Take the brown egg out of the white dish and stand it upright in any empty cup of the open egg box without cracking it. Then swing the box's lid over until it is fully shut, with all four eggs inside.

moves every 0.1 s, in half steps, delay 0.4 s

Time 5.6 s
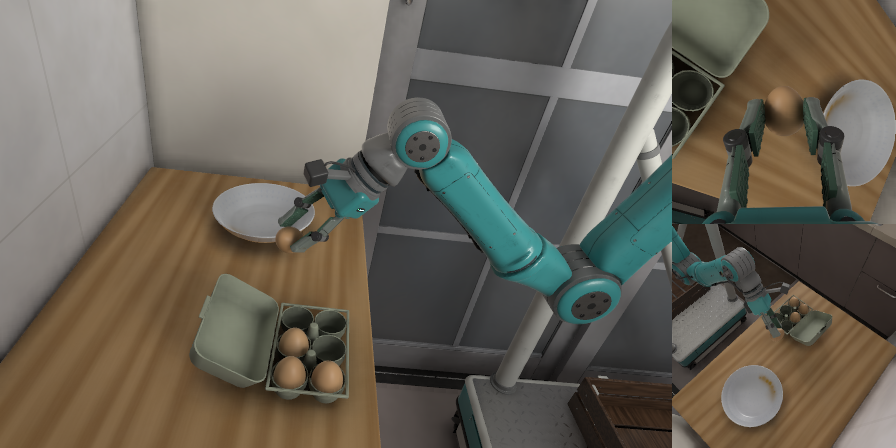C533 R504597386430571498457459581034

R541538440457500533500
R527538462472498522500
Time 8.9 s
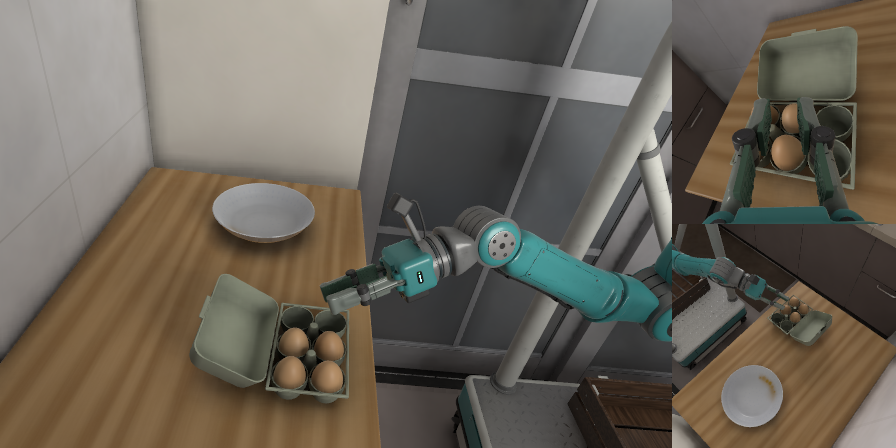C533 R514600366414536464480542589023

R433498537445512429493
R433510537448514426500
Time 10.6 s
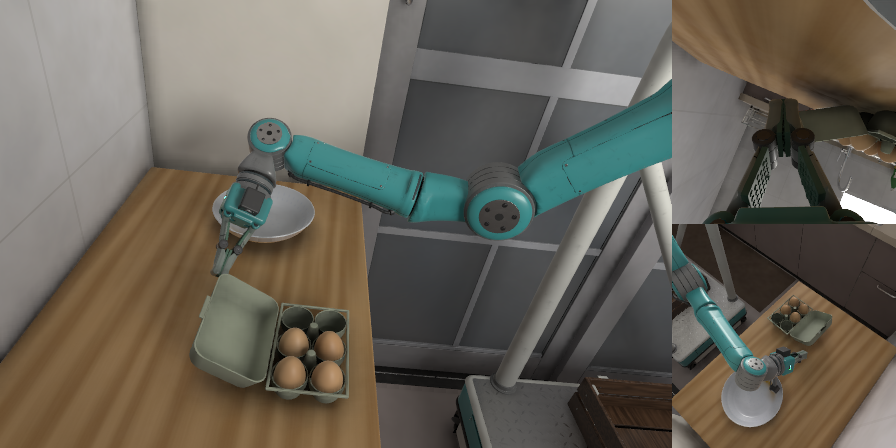C533 R473616388479557421591541505000

R495500465
R502474479500500500500
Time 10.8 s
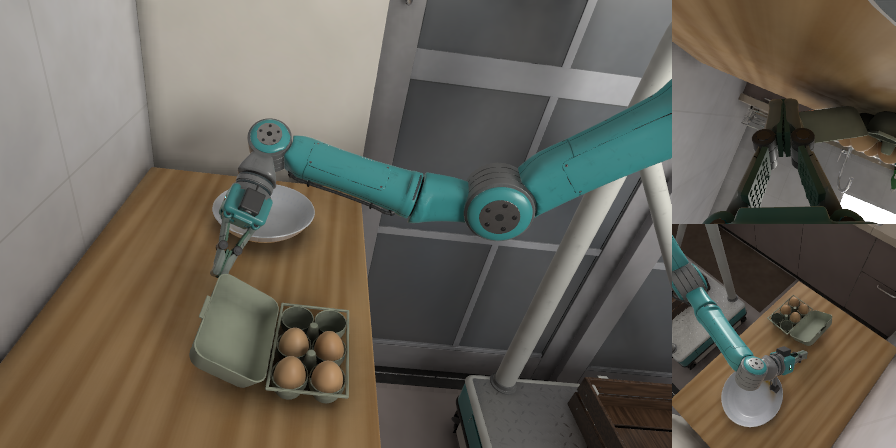C533 R473618385479557421591541505000

R508450490
R514438492
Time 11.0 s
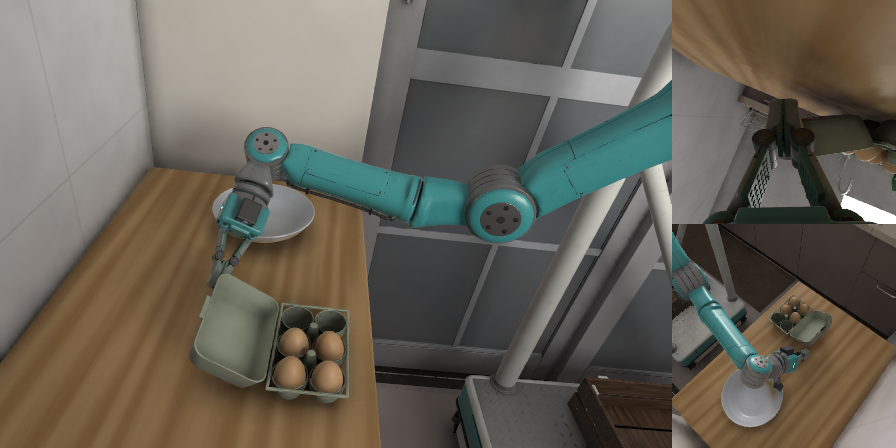C533 R472621380478557421591541505000

R527436496
R537440496
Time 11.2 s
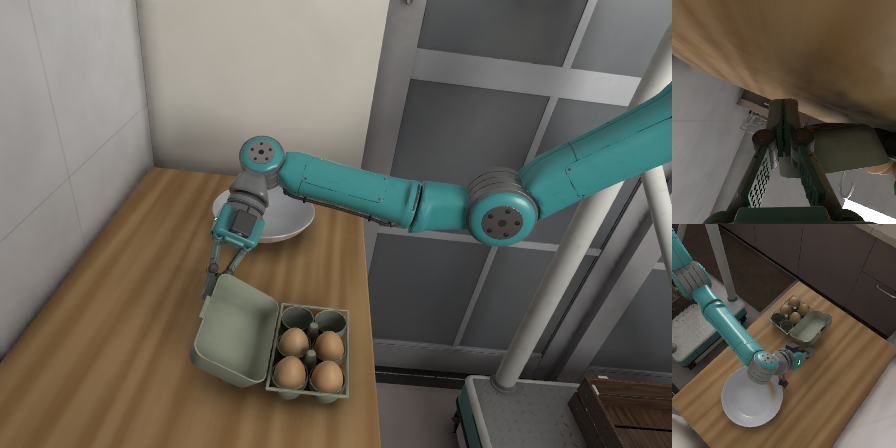C533 R471618378478558421591541505000

R547448497
R554454497
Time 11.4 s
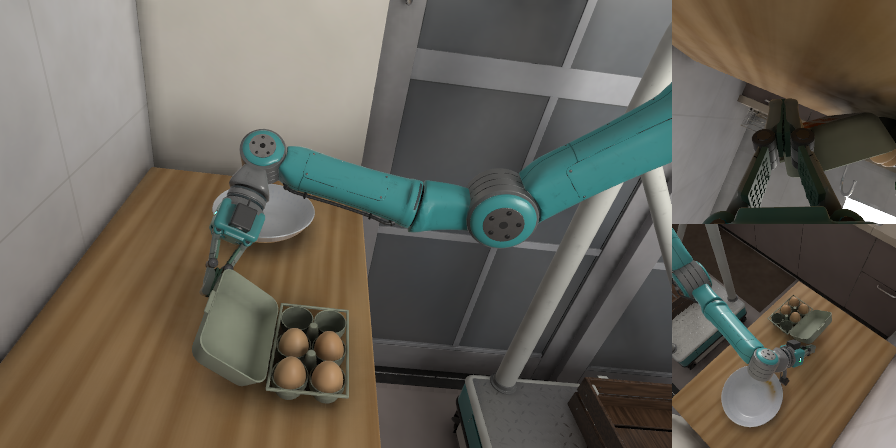C533 R473612377478558421591541505000

R560464495
R564474494
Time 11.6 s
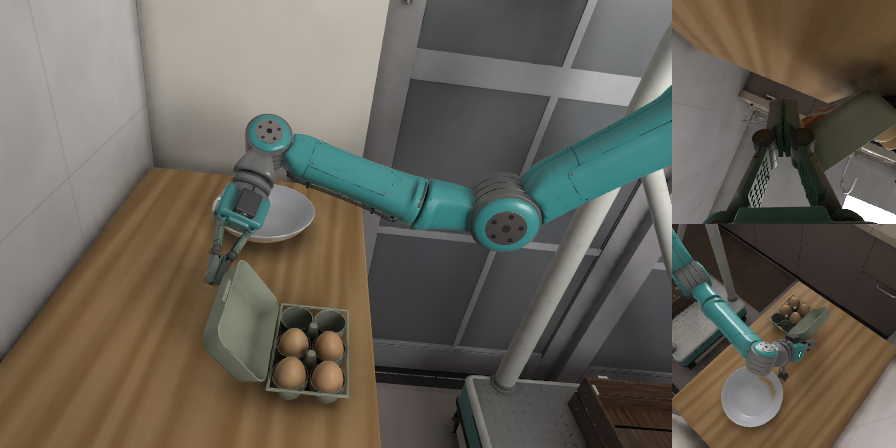C533 R476606376478558421591541505000

R568484492
R569492491
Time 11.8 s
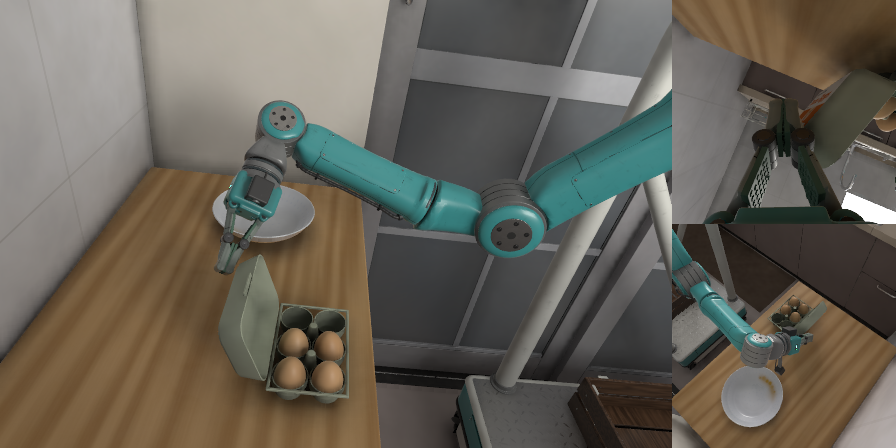C533 R482601376478558421591541505000

R568500489
R567508487
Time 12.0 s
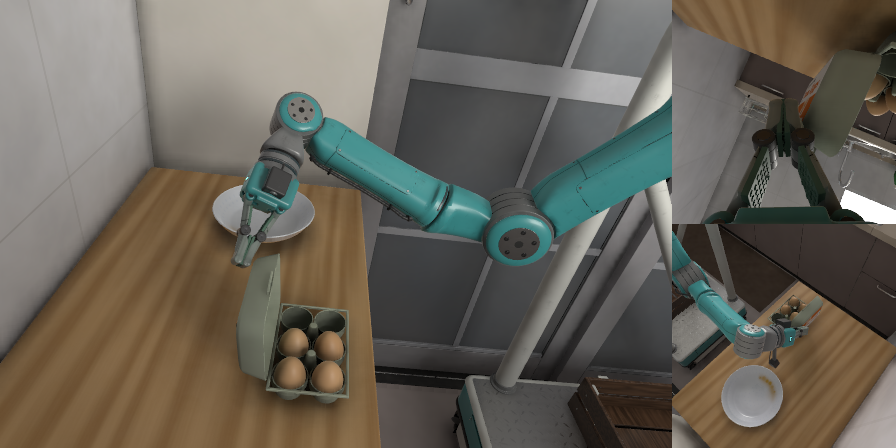C533 R489598375478558422591541504000

R562518488
R554524489
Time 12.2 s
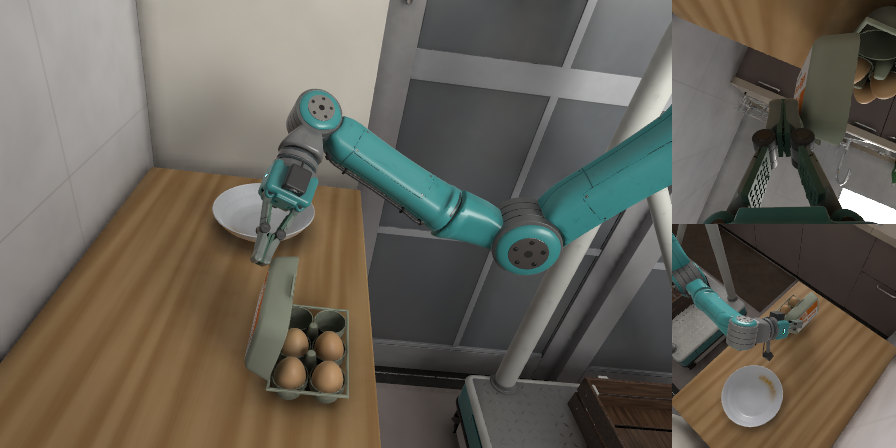C533 R494597375478558421591541504000

R542522490
R531520493
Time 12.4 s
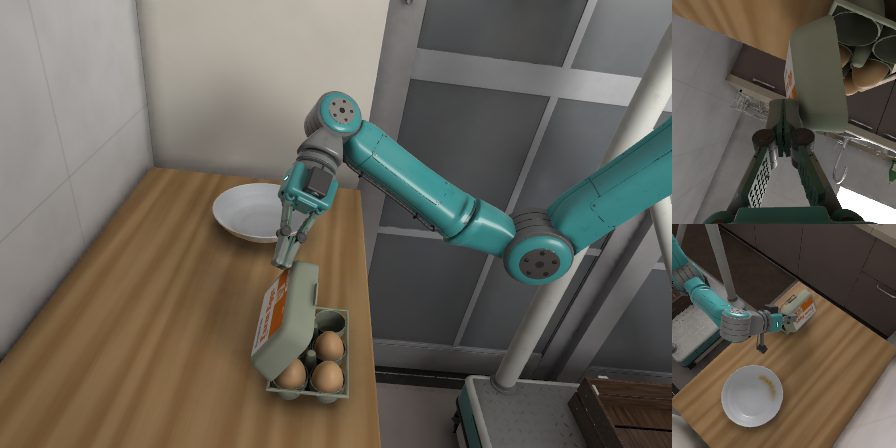C533 R503598373478558421591541504000

R527520496
R525520497
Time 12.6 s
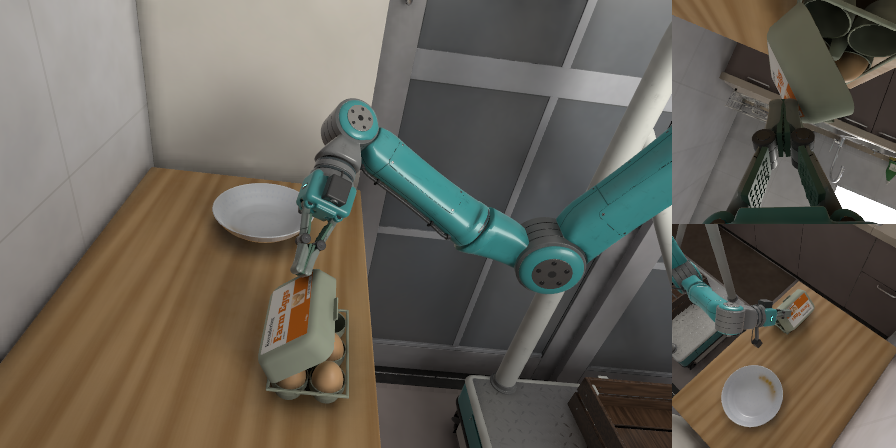C533 R509601372478558421591541504000

R519516499
R512512499
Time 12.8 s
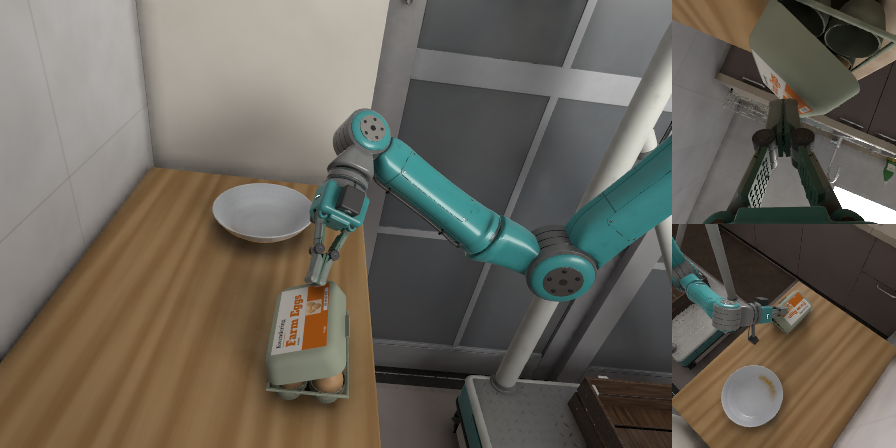C533 R512602371478558421591541505000

R507506500
hold
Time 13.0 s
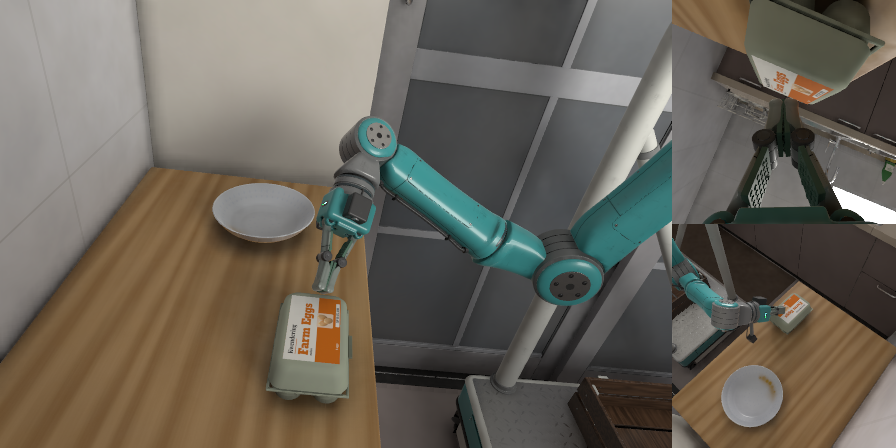C533 R514605371478557421591541505000

hold
hold
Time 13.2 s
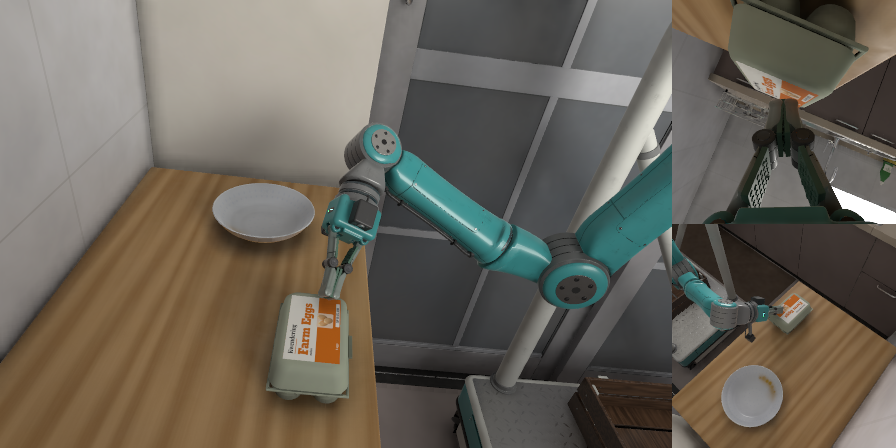C533 R516607371478557421591541505000

R501484502500500500511
R502468503500500500540
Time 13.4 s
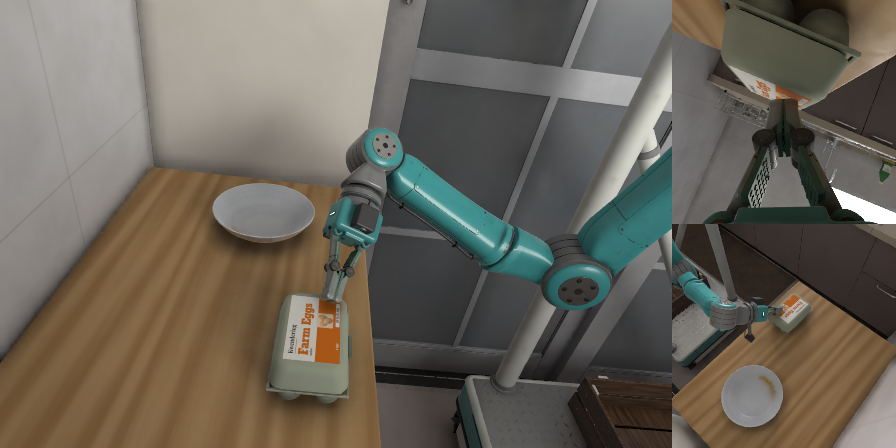C533 R516608370478557421591541505000

R505446511500500500540
R508428521500500500540
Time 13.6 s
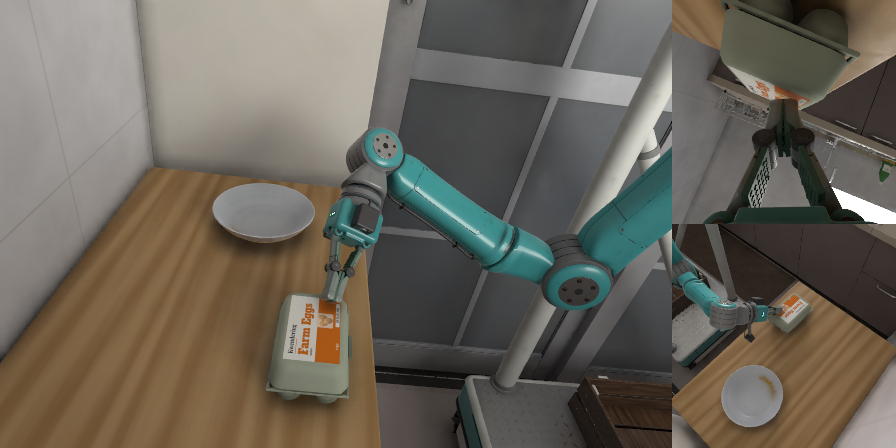C533 R516607370478557421591541505000

R510420532500500500540
R511422534500500500540
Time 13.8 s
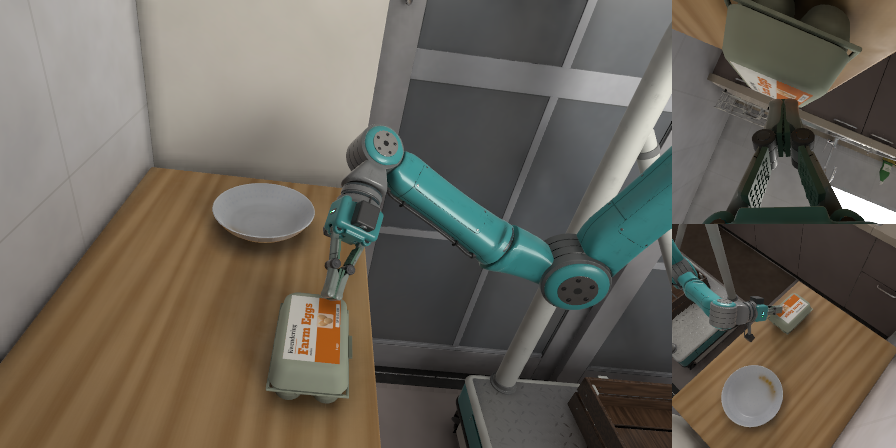C533 R516604371478557421591541505000

R510440528500500500540
R505458518500498500540
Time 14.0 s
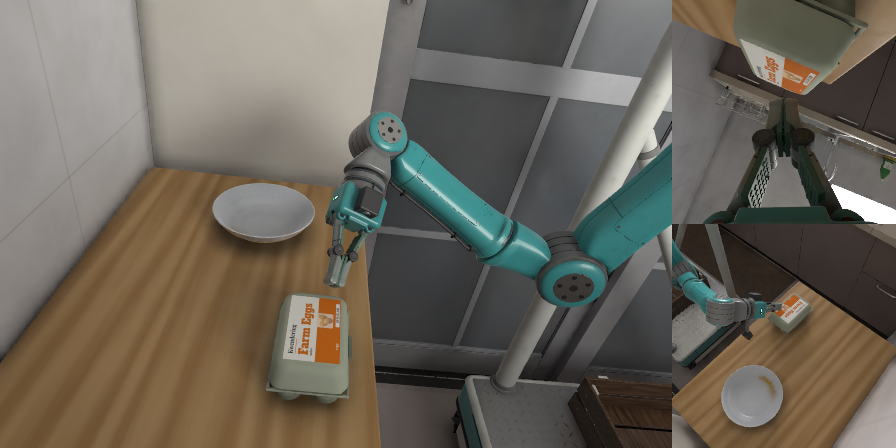C533 R517597373478558421591541505004

R503480508500498500538
hold
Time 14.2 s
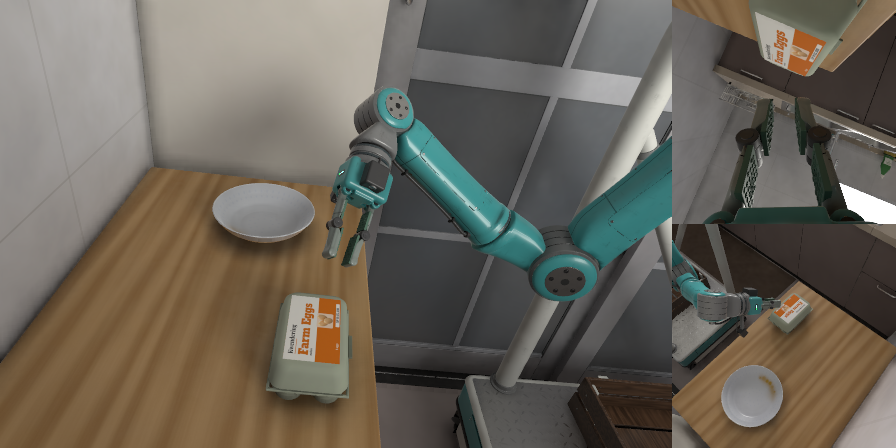C533 R518589377478558421591541504039

R503498500
hold
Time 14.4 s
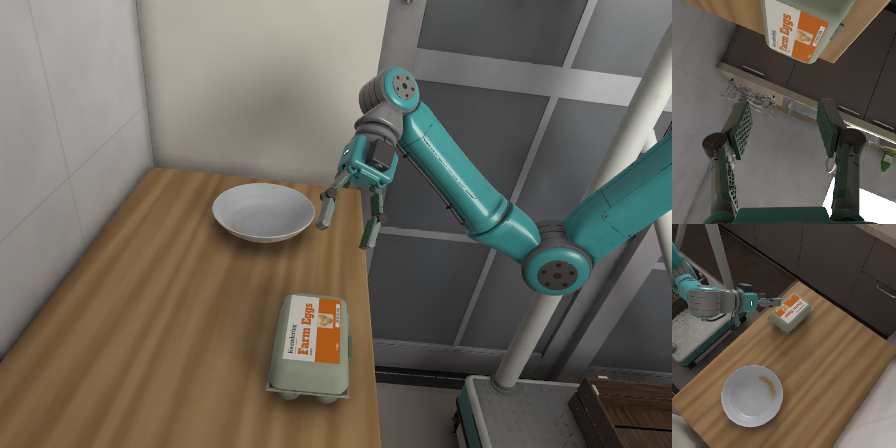C533 R519584379478558421591541505079

hold
hold
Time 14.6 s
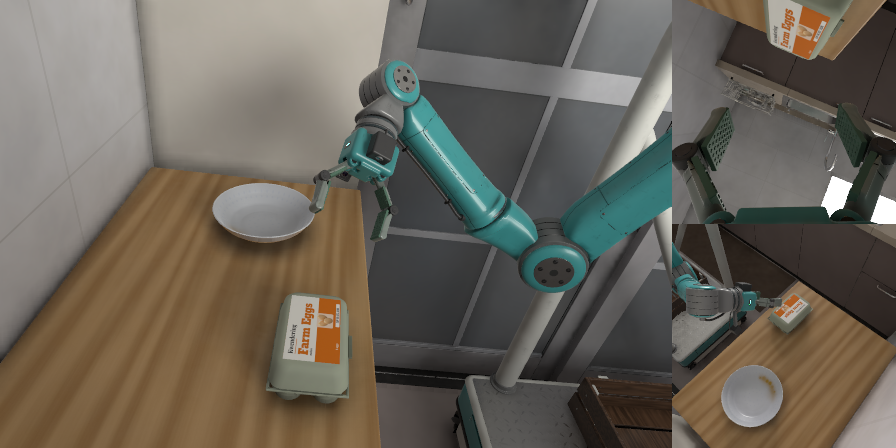C533 R519583379478558421591541505096

hold
hold
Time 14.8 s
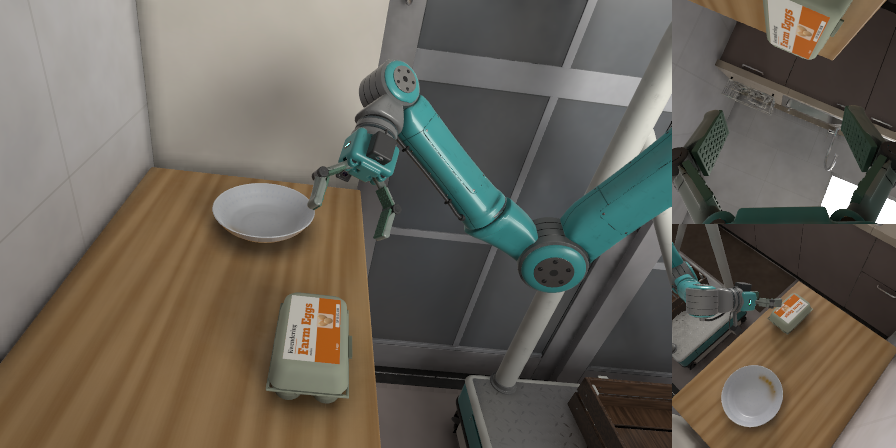C533 R519584379478558421591541505096

hold
hold
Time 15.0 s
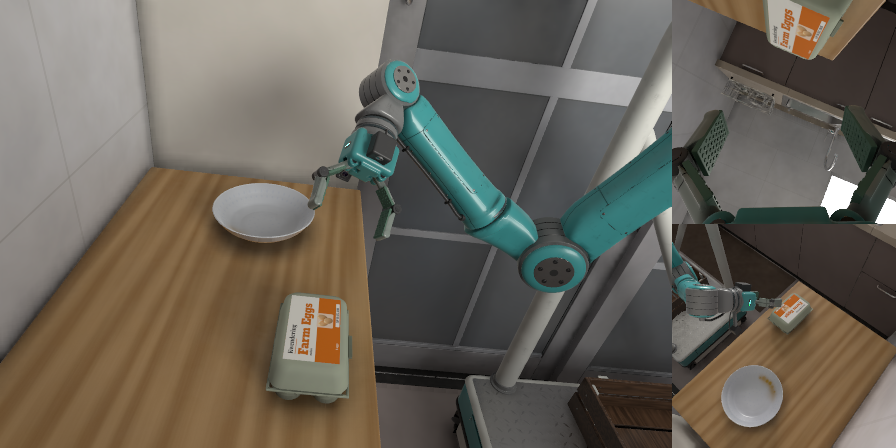C533 R519584379478558421591541505096

hold
hold
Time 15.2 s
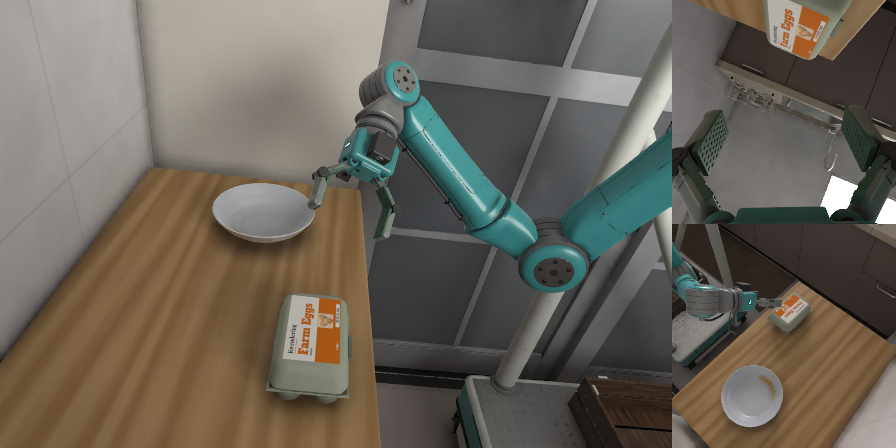C533 R519584379478558421591541505096

hold
hold
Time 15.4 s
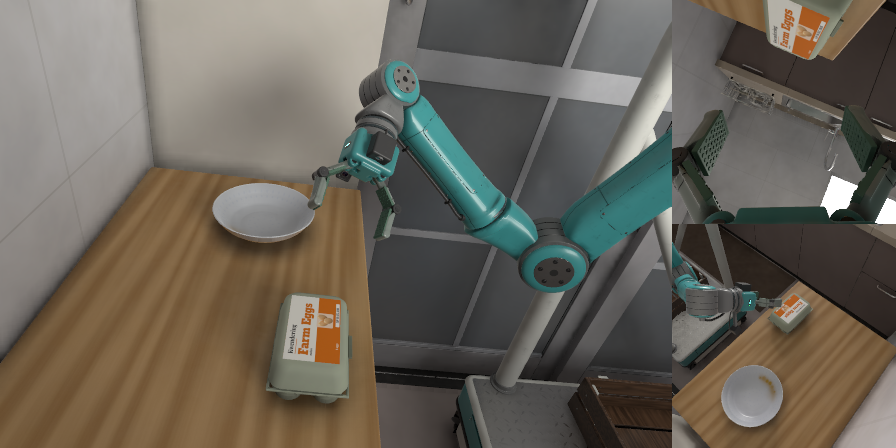C533 R519584379478558421591541505096

done
